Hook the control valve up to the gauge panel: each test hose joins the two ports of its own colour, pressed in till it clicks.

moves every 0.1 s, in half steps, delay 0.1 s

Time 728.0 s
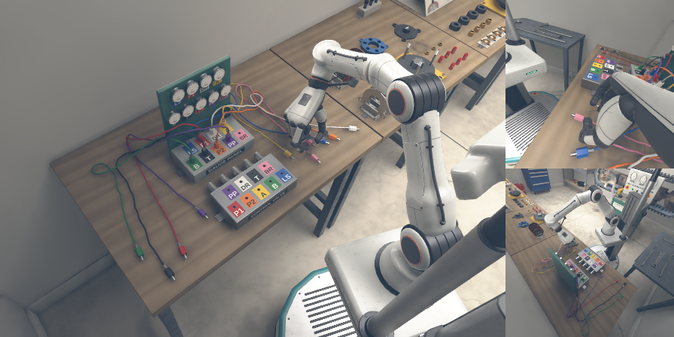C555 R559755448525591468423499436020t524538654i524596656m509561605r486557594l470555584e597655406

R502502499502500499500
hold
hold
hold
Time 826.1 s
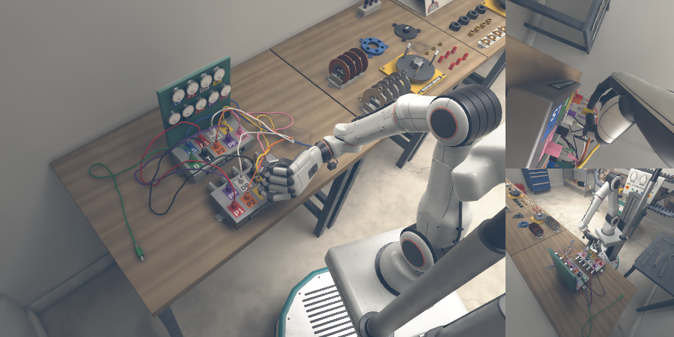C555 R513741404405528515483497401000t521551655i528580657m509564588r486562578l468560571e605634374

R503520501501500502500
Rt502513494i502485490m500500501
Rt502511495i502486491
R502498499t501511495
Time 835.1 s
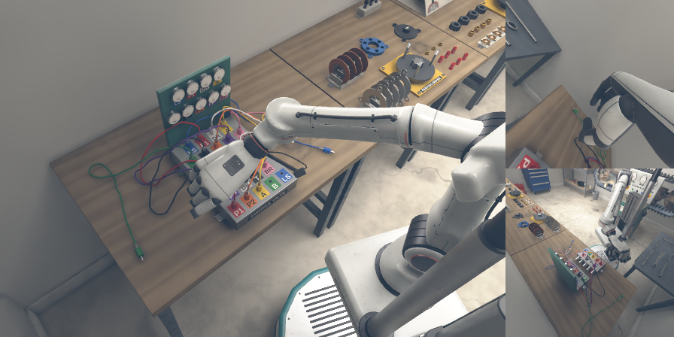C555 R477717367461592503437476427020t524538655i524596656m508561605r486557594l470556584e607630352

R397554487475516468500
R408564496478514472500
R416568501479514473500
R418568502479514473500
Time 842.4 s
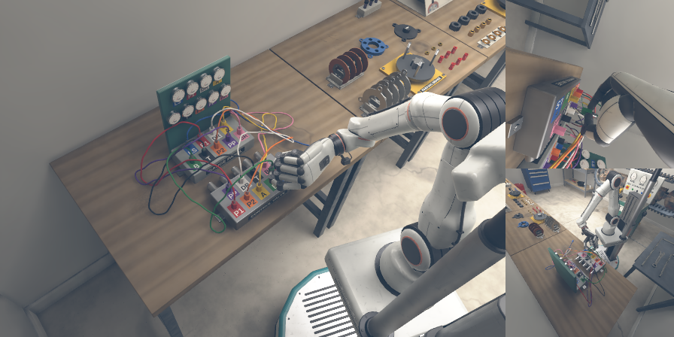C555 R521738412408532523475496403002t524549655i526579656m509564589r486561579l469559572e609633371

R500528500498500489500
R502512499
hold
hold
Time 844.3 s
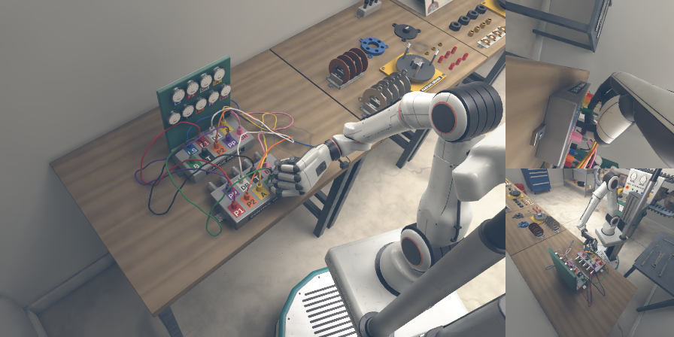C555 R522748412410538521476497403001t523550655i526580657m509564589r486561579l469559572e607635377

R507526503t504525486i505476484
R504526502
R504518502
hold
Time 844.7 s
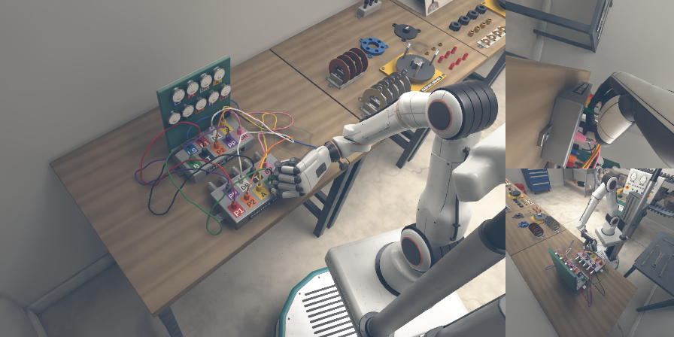C555 R522751413410538521476497403000t521551654i526581657m509564589r486561579l469559572e606636380

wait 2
R504510500t504512495i503486493
R507506500t501500500i500499500
R517496497t500499500i500501500
R528486499t500498500i499501500
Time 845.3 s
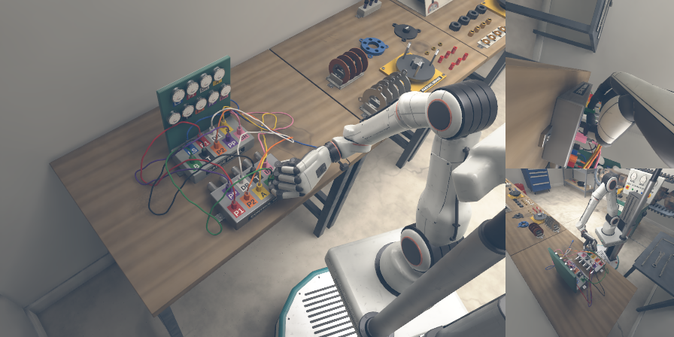C555 R522751413410539521476497403001t520551654i526582658m509564589r486561579l469559572e606636380

R544478510499500494500t500498500i500501499
R555478527495500484500t501495500i499506499m500499505r500498503l501498503
R561486549493500474500t503489501i499511499m500498510r500499505l500499505
R562494565489502464500t503489502i499511499m500498511r500496507l501496506
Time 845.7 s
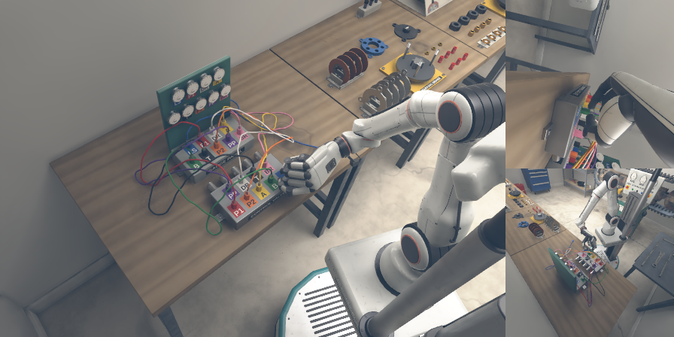C555 R531748415412544521475496403006t520548654i525585658m509564591r486560580l469559573e610634376

R557498573486502455500t502494500m500500508r500498508l501498507
R552500571486502447500t501498500m500500505r500499506l500500504
R545502564484502444500m500500504r500501505l500501504
R539500558484504441500r500500503
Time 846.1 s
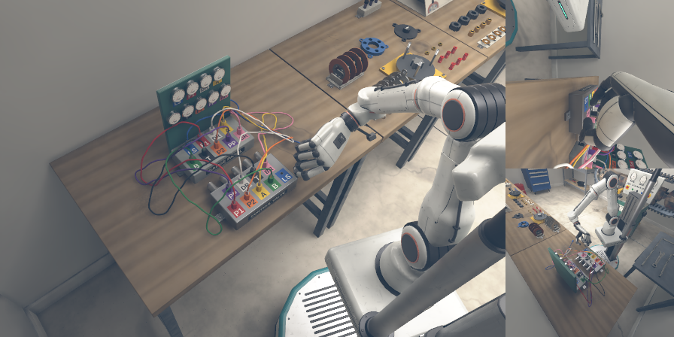C555 R543749428427566516474495404020t523538655i524596657m509562602r486557589l470555581e611634377

R535500556484504441500r500500503
R534502550486502443500l501499501
R530504545486502443500i500499500
R528502544486502443500
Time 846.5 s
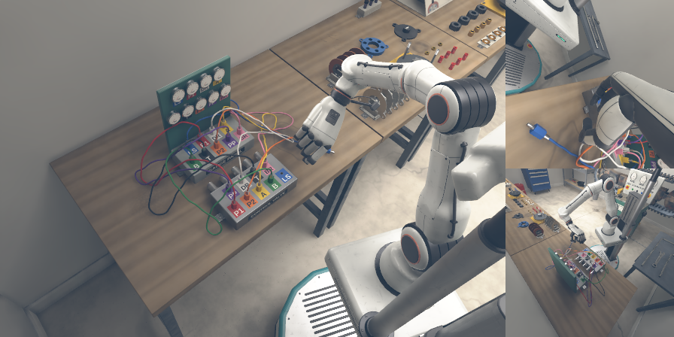C555 R553750440461592507471495405020t523538655i524596657m509562605r486557594l469556584e607638385

R525502541486502443500
R526504538486504443500
R525508536487502445500
R524512535487502449500
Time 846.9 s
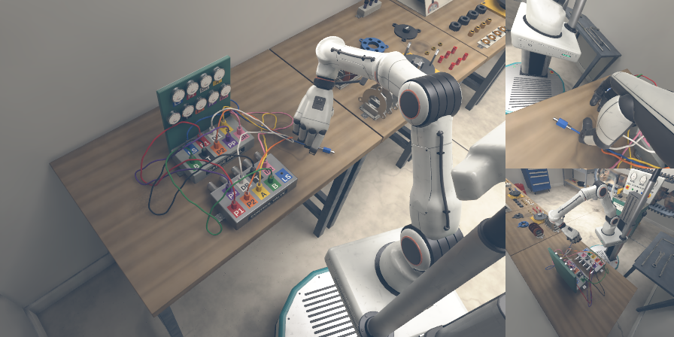C555 R562752449507600494467497406020t523538655i524595657m509562605r486557594l470555584e598648398

R519518523490502461500
R517522515495500473500
R511518507498500485500
R507514500
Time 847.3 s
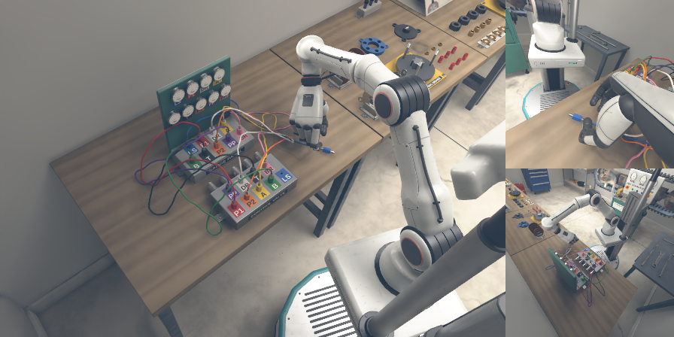C555 R568755455536592486465499406020t523538655i524595657m509562605r486557594l470555584e591660409

hold
hold
R500498500
hold
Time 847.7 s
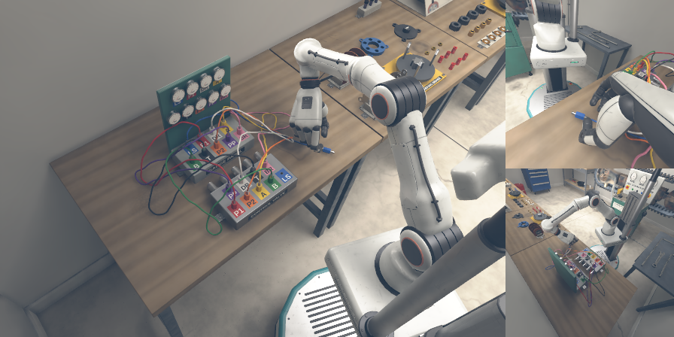C555 R569757455538592486465499406020t523538655i524595657m509562605r486557594l470555584e591662410

R502502499t501503500i500497500
R508514497500498500500t501505500i500495500
R513530494i501495500
R517538494t500503500i500495500
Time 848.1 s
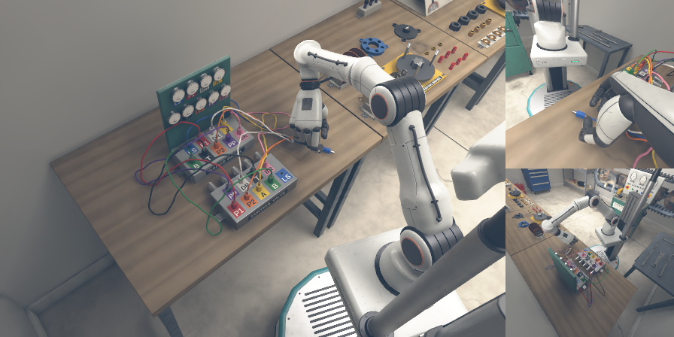C555 R570759455538591486466499406015t524541655i524592657m509562605r486557594l470555584e591662410

R516538492i501495500
R513528494t500502500i500494500
R508516495t500503500i501494500
Rt500504500i501494500
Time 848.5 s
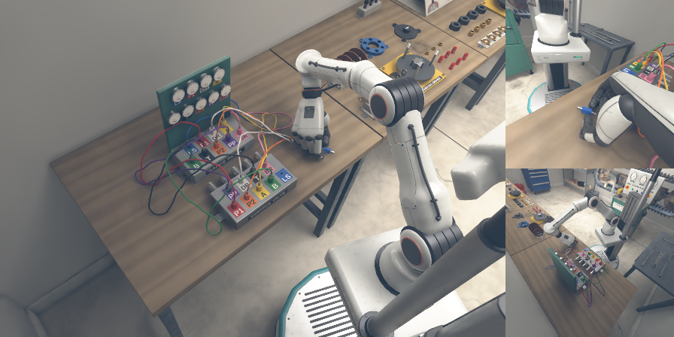C555 R572767454538591486466499406009t524544655i525585657m509562605r486557594l470555584e591664412

R502500499t500504500i500500499
Rt500499500i500499499
Rt501508496i502490495m500500498r500500498l500500499
Rt502517492i504480490m500499495r500500496l501500496
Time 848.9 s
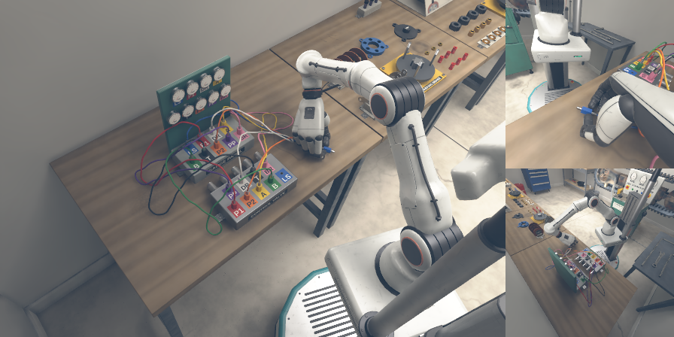C555 R573767454538592486466500406005t525546654i526583656m509562605r486557594l470555584e591663412

Rt503525488i505476486r500500496l501501496
Rt503522489i502480487m500500495r500500496l501501496
Rt503520491i501482490m500500495r500500496l501501496
Rt503520491m500500496r500500496
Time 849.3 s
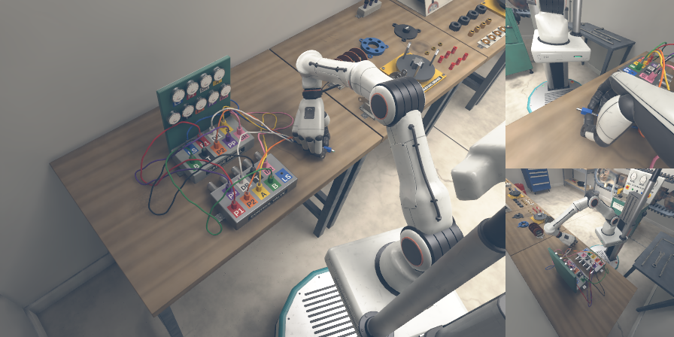C555 R573767454538592486466500406001t524548654i526579655m509562599r486557589l470556579e591663411

Rm500500496r500501496l500501497
Rt502518492i503484492m500500496r500501496l500501497
R502496499t502515493i503487493m500501497l500501498
R502490499t502512495i502489495m500501499r499502499
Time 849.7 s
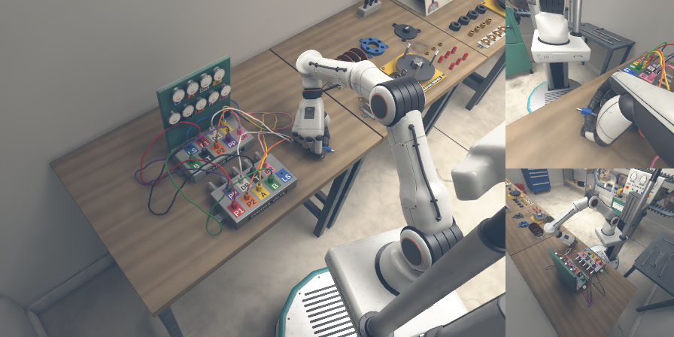C555 R573767454538592486466500406001t524548654i526579656m509562593r486558583l470558575e591663411

R500476496501500502500t502510496i502491496m500501501l500500501
R496462490503500508500t501511495i501490495m500500502r499501501
R488452484507500519500m500501500r500501499l500501500
R482452476509500530500t501513494i502488494m500501498r500501498l500501498
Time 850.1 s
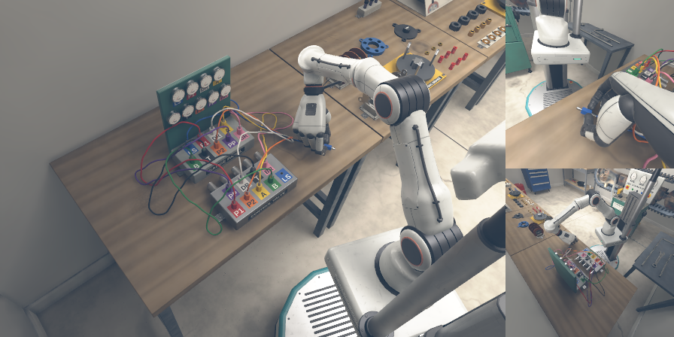C555 R571761453534593488466500406001t525548654i526579656m509562594r486559584l469558576e592660409

R473456465514502541500t502514494i503487494m500501497r500501497
R469462458517502550500t502515494
R467464455517502553500t502515493i503486493m500499500r500501500l501500500
R464466454516502556500t502516493m500499501r500500501l501500501
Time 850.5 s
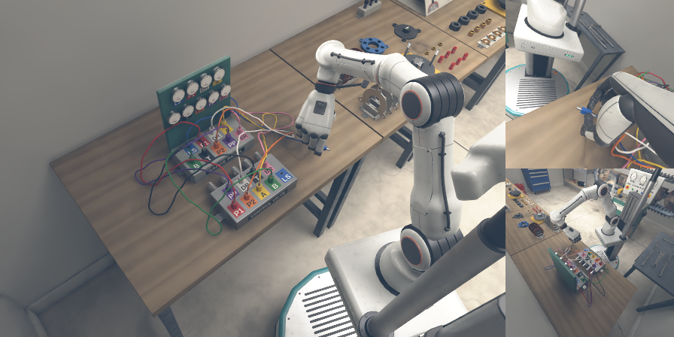C555 R563753446502600499466500406001t525549655i528579657m509564591r486560581l469559573e600645395

R464468454517502558500t502516492i501484491m500500502l501499502
R465468456517502558500t502517492r500499501
R465468456516500556500m500500501
R464470454516500556500t502518491i501483490
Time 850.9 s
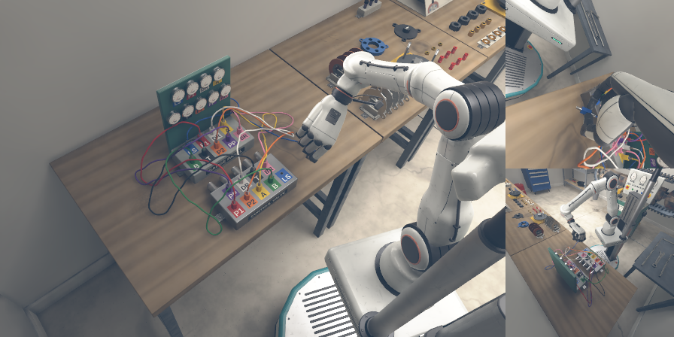C555 R554747438466594511465499406001t525549655i528579657m509563593r486560582l469558575e609635378

R464472454517502558500
R464472454517502558500t503519490i498482489
R464470454517500558500t505520489
R464474457518500555500t507521488i496483489m500500499r500501499l500500499
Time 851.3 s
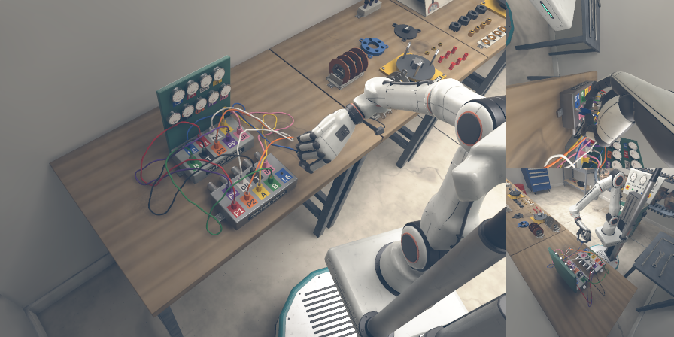C555 R544739428432570523465497406000t523549655i534577657m509563593r486559583l469558575e614631365

R463482464515500550500
R464494473512500542500
R469506484509500530500
R474514493503498517500t503523488i504480488m500500499r499500499l501501500
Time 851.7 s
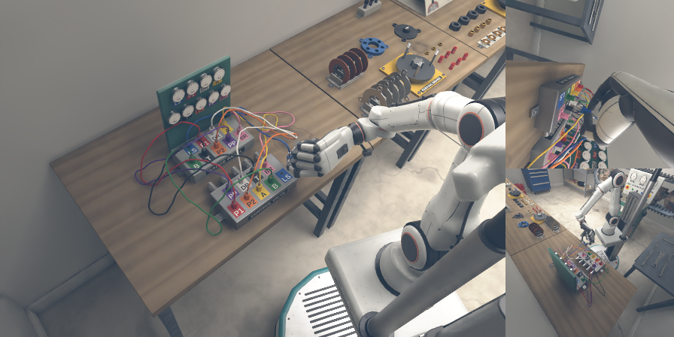C555 R534734420412536531466496406001t526549655i526578657m509563592r486560582l469558574e615631364

R482514497501498509500
R489510502t502524487i504479487l501501499
R497506502
Rt502521488i503481488m500501498r500501498l500500499
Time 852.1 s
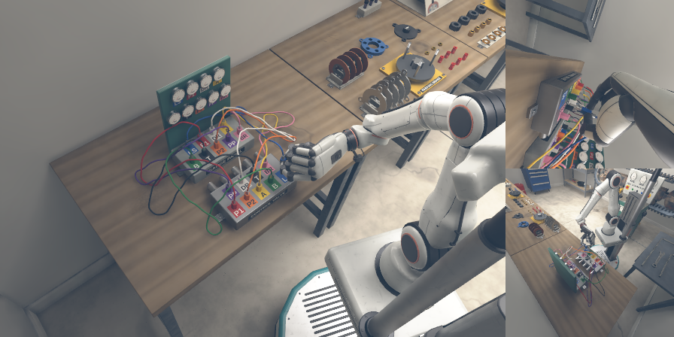C555 R530736420410530531467496406000t526549655i527578657m509563591r485560581l469559574e613632371

Rt502517491i502485491m500501497r500501497l499501498
Rt501513494i501489494m500501497r500501497
hold
Rr500501500l501500500
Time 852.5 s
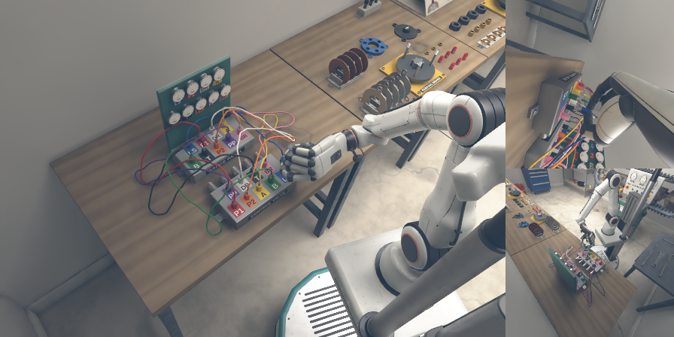C555 R530737420410531530467495406002t526549655i526578657m509564588r486561579l468560572e612632371

hold
hold
R503508498504500500500
R504522495513500501500
R504532495517500504500
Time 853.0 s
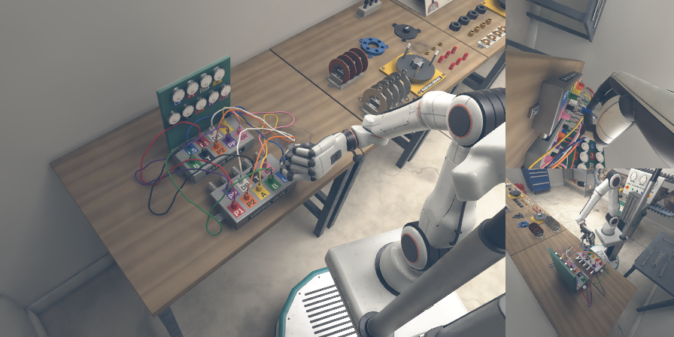C555 R530737420410530531467497406002t526549655i526578657m509564588r486562579l468560572e612633371

R505534497517500504500t502514492i503488493m500500501
R503526498512500500500t502517491i503486491
R503510498504500500500t502520490i503483490
R502500499t502522488i503481488
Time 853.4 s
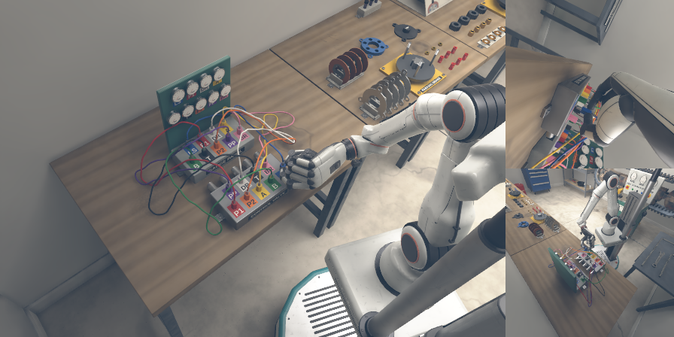C555 R531743420409525533467506406002t526549655i527578657m509564588r486562579l468560572e611634376

Rt502518491i501484491m500500499r500500499
Rt501513493i498488493
Rt502513494i500489494
hold
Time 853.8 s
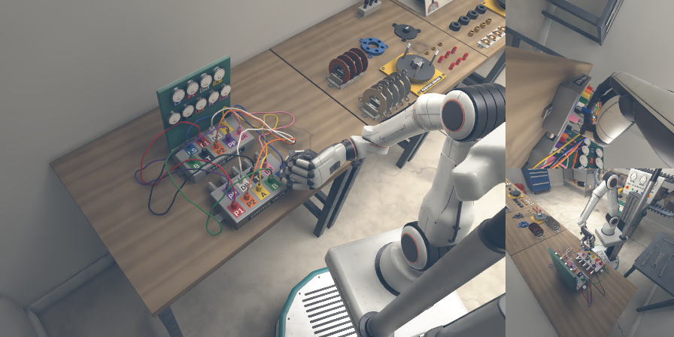C555 R531744420409524534467507406002t526549655i527579657m509564588r486561579l468560572e611634376

Rm500500501
hold
hold
R502508499499500498500
R503516501500500496500
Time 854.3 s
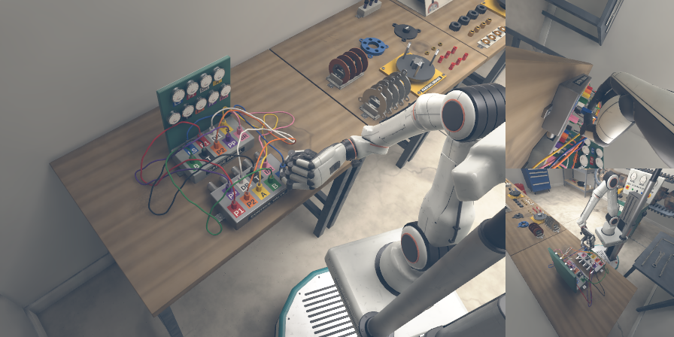C555 R531744420409525534467507406002t526549655i526579657m509564589r486561579l468560572e611634376

R503518501
R503518498t502514493i503488493r500500501
R503514498t502517491i503485491
Rt503519490i503483490
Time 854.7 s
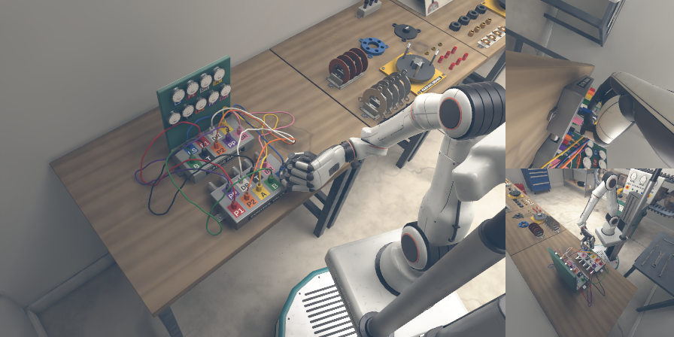C555 R531748420409526533467507406002t525549655i526579657m509564589r486561579l468560572e611635379

Rt504522489i504480488
Rt505524487i505478486
R503504501t505526485i505475484
hold
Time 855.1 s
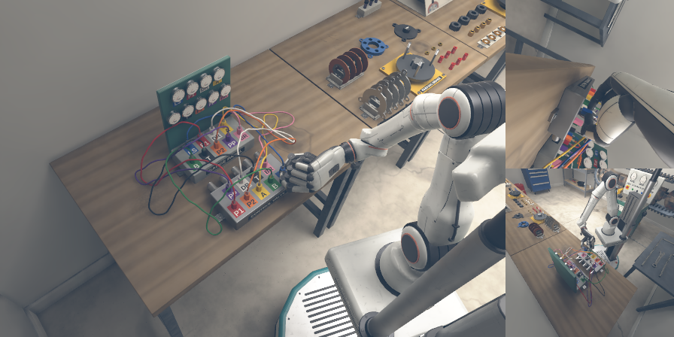C555 R531748420410526534467507406001t524549655i526579658m509564589r486561579l468560572e611635379

R503504501
R503510501
R504518502
R505524504t504525486i506475483
R506524506
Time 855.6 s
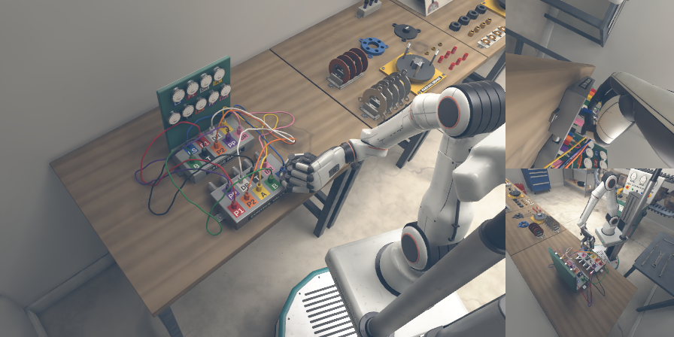C555 R531748420409526533467507406001t524549655i526579658m509564589r486561579l468560572e611636380

R505520504
hold
hold
R504510502t504513494i503486492
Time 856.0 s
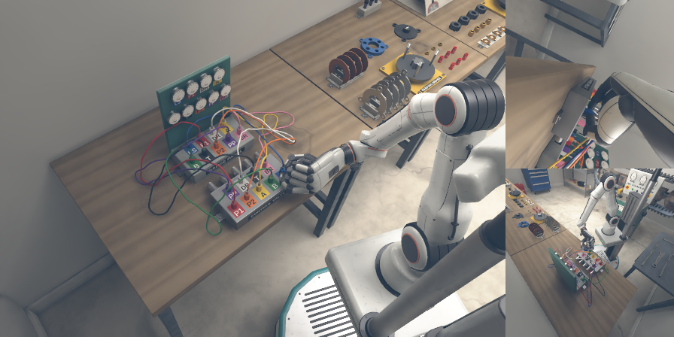C555 R531750420409526533467507406001t520550654i526580658m509564589r486561579l468560572e610636382

R507506500t501500500i500499500
R514498496t500499500i500501500
R524484492501500502500t500498500i500501500
R534466490t500498500i500501499
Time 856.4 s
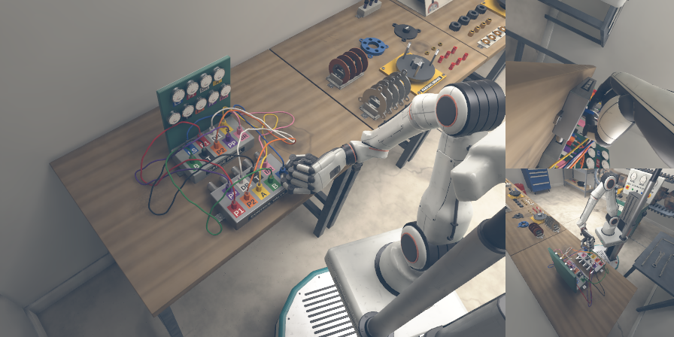C555 R533750420410527534467507406004t520549655i525582659m509564589r486561579l468560572e611636381

R541454491t501495500i499506499m500499505r500498503l501498503
R545444493t503490500i499511498m500498510r500496505l500499505
R548436498t502486501i498514498m500497511r500497509l501497508
R550428504t499485506i498515501m499500508r500500506l501499504
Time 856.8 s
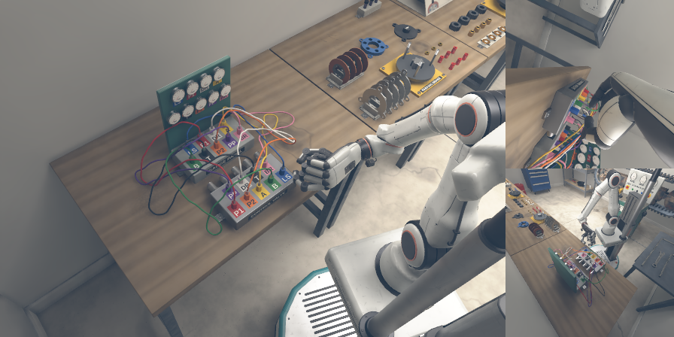C555 R541742418410526534467507406011t522543655i525588657m509563594r486559583l469558575e615632371

R547426508t500492503m499500506r500500504l501500502
R540432508t501498499i499504501m500500504r500500503l500500502
R534444505
R524462504m500500501r500500503l500500502
